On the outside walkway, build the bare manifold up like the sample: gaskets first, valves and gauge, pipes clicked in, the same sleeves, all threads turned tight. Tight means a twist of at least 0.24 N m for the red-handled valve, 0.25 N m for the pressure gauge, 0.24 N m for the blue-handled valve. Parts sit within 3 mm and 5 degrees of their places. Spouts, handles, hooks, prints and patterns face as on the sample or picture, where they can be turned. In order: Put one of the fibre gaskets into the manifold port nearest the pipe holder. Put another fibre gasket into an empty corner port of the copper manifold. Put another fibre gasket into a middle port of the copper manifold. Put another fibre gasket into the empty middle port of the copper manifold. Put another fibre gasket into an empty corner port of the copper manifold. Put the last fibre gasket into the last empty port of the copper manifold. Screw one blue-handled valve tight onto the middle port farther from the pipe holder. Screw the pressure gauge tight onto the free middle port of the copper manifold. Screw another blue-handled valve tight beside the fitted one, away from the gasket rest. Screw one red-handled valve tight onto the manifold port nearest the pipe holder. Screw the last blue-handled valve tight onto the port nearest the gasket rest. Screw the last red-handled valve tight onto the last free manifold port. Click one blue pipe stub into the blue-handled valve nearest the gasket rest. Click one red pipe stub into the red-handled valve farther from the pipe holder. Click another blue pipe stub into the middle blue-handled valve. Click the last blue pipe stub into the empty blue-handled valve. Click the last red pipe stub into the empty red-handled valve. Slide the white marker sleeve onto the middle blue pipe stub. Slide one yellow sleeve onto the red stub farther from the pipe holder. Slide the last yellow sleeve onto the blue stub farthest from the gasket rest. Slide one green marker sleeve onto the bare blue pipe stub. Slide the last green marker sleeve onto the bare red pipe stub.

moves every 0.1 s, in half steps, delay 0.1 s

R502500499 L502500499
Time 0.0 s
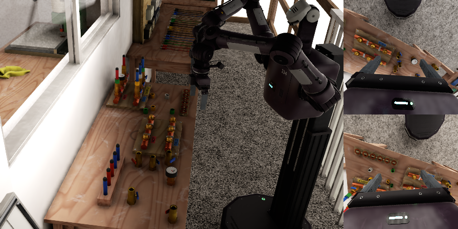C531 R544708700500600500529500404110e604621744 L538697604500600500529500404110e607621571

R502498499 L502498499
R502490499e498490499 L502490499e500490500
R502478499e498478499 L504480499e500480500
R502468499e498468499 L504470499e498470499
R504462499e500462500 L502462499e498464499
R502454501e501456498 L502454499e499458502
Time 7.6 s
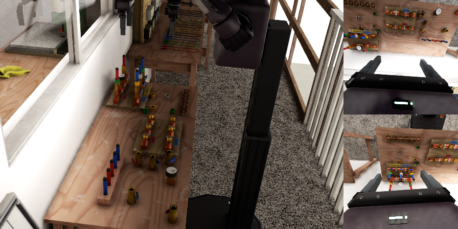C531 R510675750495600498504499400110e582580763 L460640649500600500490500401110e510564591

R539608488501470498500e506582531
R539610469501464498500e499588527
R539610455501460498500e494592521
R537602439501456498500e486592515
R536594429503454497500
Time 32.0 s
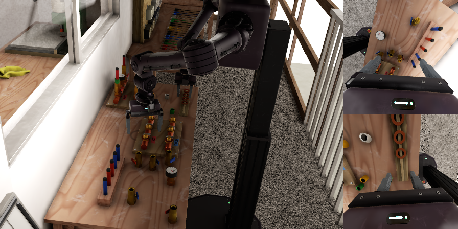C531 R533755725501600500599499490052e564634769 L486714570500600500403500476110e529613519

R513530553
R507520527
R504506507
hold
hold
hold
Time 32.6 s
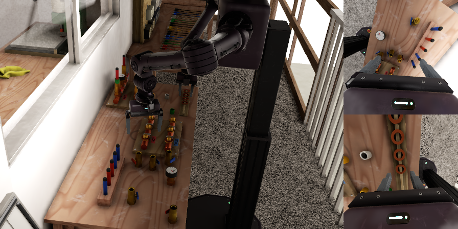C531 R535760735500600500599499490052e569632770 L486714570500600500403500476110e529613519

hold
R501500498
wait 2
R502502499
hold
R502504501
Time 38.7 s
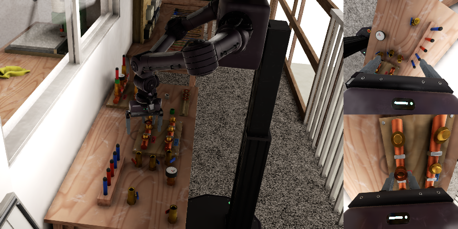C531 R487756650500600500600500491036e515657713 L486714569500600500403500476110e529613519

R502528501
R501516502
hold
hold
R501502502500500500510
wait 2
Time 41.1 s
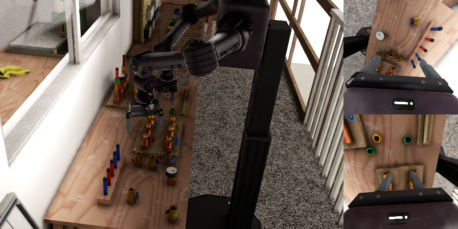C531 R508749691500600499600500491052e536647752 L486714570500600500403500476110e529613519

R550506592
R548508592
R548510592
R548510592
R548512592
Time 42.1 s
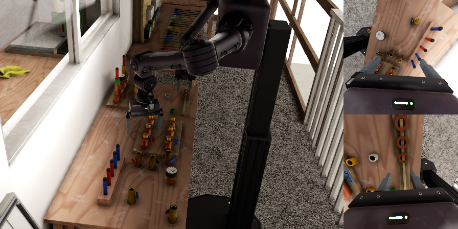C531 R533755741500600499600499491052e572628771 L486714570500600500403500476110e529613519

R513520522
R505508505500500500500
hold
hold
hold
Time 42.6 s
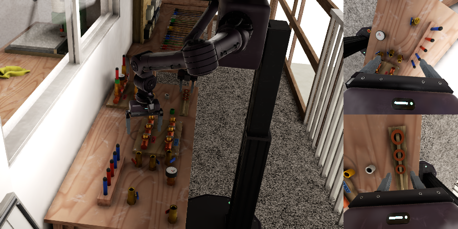C531 R536760747500600500600500490052e573629771 L486714570500600500403500476110e529613519

hold
R501500496
hold
hold
hold
R502520499
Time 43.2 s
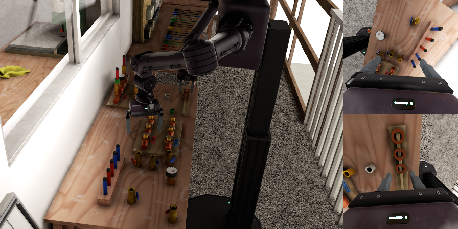C531 R536760747500600500600500490052e573629771 L486714570500600500403500476110e529613519

R502540499
R502544501
R500538500e473520493
R501532498e477516494
R500524500e487516494
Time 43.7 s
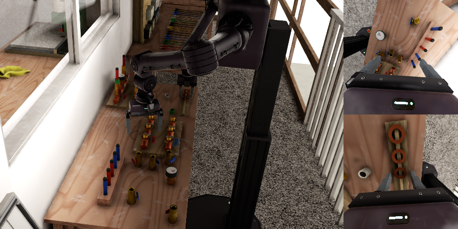C531 R536769747500600499600500491052e568634770 L486714570500600500403500476110e529613519

R504514499
hold
hold
R502500501500500500481
hold
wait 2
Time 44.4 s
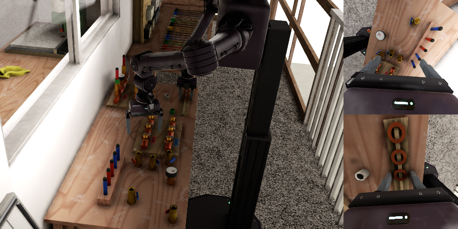C531 R536772747500600499600500490052e566636769 L486714570500600500403500476110e529613519

hold
hold
hold
R500500500502500501496
hold
hold
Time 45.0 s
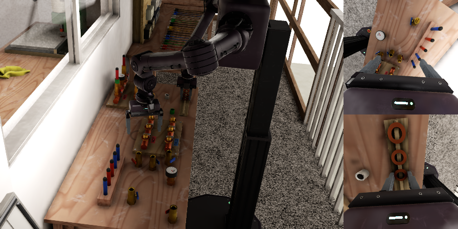C531 R536772747500600500600500490036e566636769 L486714570500600500403500476110e529613519

hold
R500470485
R496442468
R489442439
R483454415
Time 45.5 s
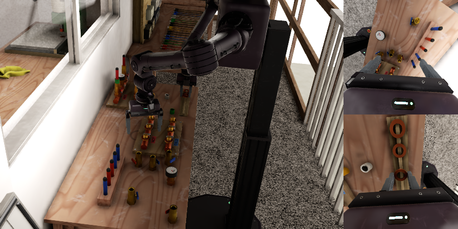C531 R535764742500600500600500490036e568633770 L486714570500600500403500476110e529613519

R480466404
R479474399
R480480397
R480484397
R480488397498500499500e436540468
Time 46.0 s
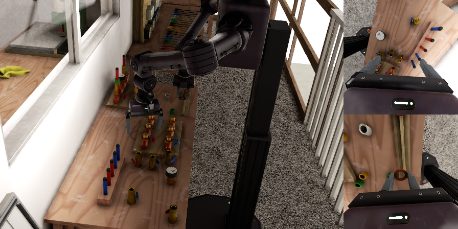C531 R529755715500600500600500490036e561638767 L486714570500600500403500476110e529613519

R478490397e428542458
R478492397e427546447
R478492397
R480494397
R482496398
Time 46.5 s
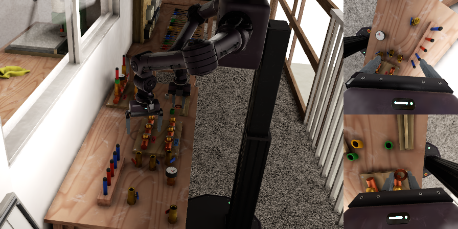C531 R523753687500600500600500490036e543650755 L486714570500600500403500476110e529612519

R480498397
R478498397e441536410
R480500397e446528407
R481502402
R485504417
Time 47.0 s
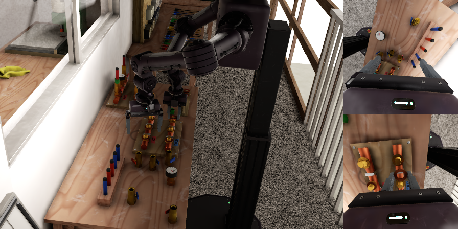C531 R517752658500600500600500491036e527661732 L486714569500600500403500476110e529613519

R489504439
R494504467
hold
hold
hold
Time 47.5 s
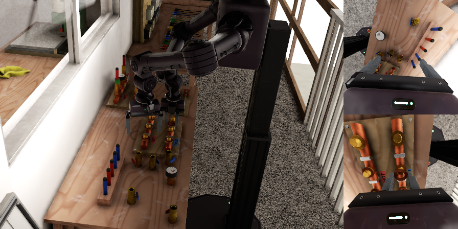C531 R515753647500600500600500490036e523664718 L486714569500600500403500476110e529613519

R502500501
hold
R502510501
R501528502
R502536501
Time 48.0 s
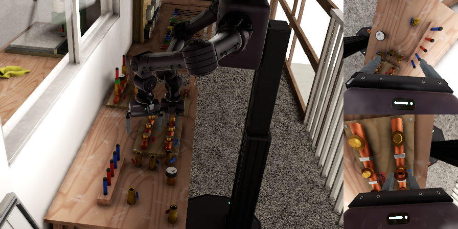C531 R515755647500600500600500490036e523664718 L486714569500600500403500476110e529613519

R502532501
R501522502
R501510502
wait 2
R501502502500500500510
hold
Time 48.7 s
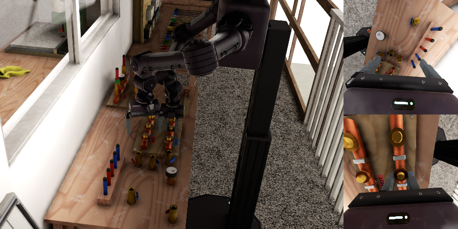C531 R515761647500600500600500491036e524666717 L486714569500600500403500476110e529613519

hold
hold
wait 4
R504500501
hold
hold
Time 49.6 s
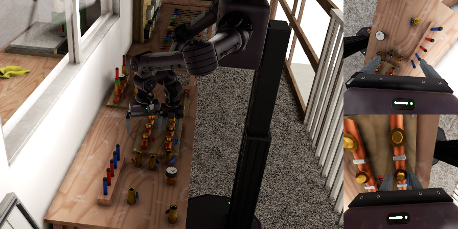C531 R515761647500600500600500491046e524666717 L486714569500600500403500476110e529613519

hold
R504472516
R508448533500502500506
R514454564
R521474593
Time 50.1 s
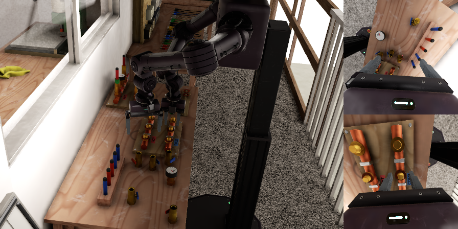C531 R516754652500600500599500490046e524664722 L486714569500600500403500476110e529613519

R525486606e534464596
R525492606
R523494606
R524498604
R524500604
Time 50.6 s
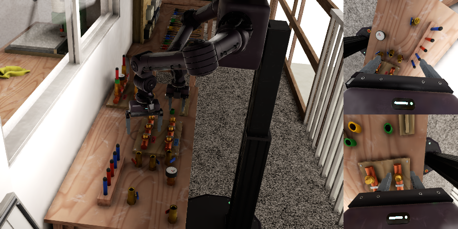C531 R521750680500600500599500490052e535655747 L486714570500600500403500476110e529613519

R523500606
R523502606
R522502605e570444550
R522504605e568444541
R522506603e565446534
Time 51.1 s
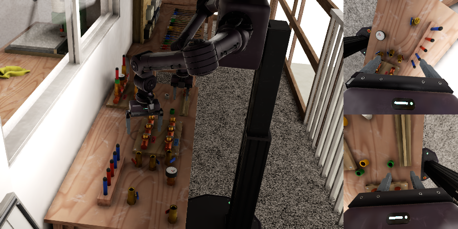C531 R527750709500600500599500490052e555641765 L486714570500600500403500476110e529613519

R524508604
R524508604
R524510604
R522512603
R523518601
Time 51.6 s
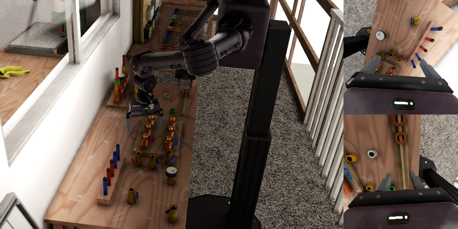C531 R533753738500600500599500490052e571629771 L486714570500600500403500476110e529613519

R521522599
R517528577
R513530553
R507520527
hold
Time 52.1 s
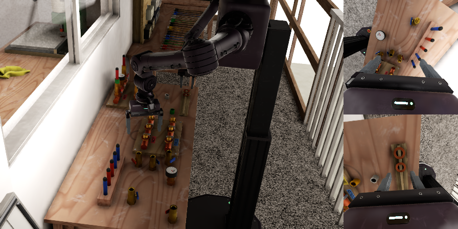C531 R537759759500600499599500490052e575626772 L486714570500600500403500476110e529613519

hold
hold
hold
hold
R501522498
R501542498501498502500
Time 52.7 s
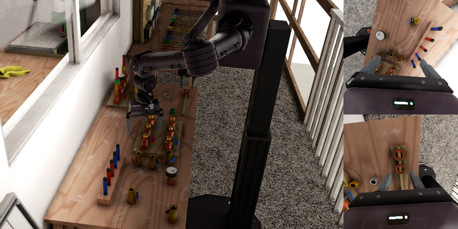C531 R538760759500600500599500490052e575626772 L486714570500600500403500476110e529613519

R503544497
R502538499500500500500
R500532500
R502524499
R502512499
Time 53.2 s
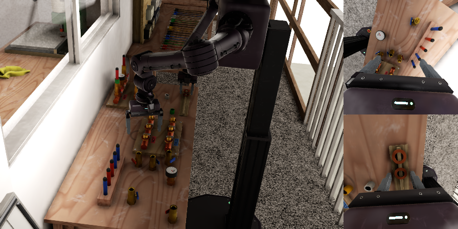C531 R537770759500600500600500490052e570633770 L486714570500600500403500476110e529613519

R502504501
hold
R501500498500500500481
hold
hold
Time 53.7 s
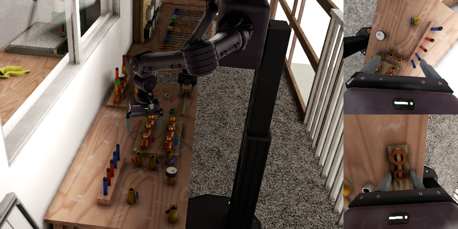C531 R537772759500600500600500490052e569635770 L486714570500600500403500476110e529613519

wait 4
R502500501500500500496
hold
hold
hold
R495472488
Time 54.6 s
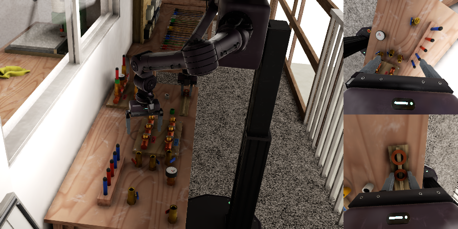C531 R537772759500600500600500490036e569635770 L486714570500600500403500476110e529613519

R487444472
R474440450
R463454428
R454466415e470508496
R453474413e456516492
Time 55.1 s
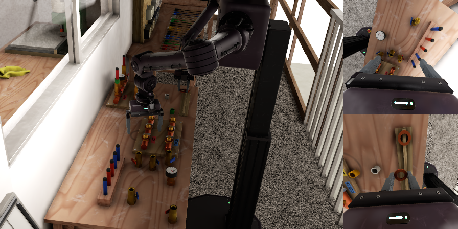C531 R531759746500600500600500490036e571630771 L486714570500600500403500476110e529613519

R451480412
R453484411
R453486411
R452490410
R452492410
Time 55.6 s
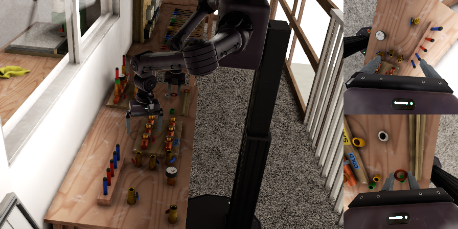C531 R517754722500600500600500490036e558637767 L486714570500600500403500476110e529613519

R452492410
R450494410
R452496410e428530445
R452496410e429526440
R452498408e433526432
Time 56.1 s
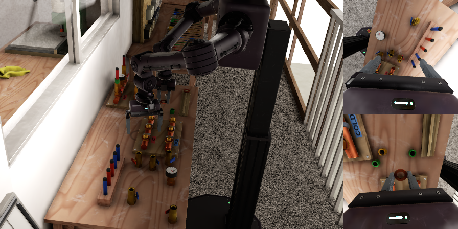C531 R503752697500600500600500490036e539647755 L486714570500600500403500476110e529613519

R453500411
R454502415
R461504428
R471504445
R487504472
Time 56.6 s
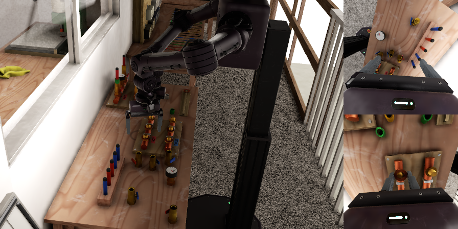C531 R491753675500600500600500490036e524653736 L486714569500600500403500476110e529613519

hold
hold
hold
R502500501
hold
R502506501
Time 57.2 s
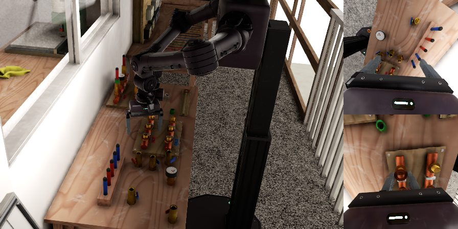C531 R490753673500600500600500490036e522654732 L486714570500600500403500476110e529613519

R502518501
R502528501
R501528502
R502524501
R502518501
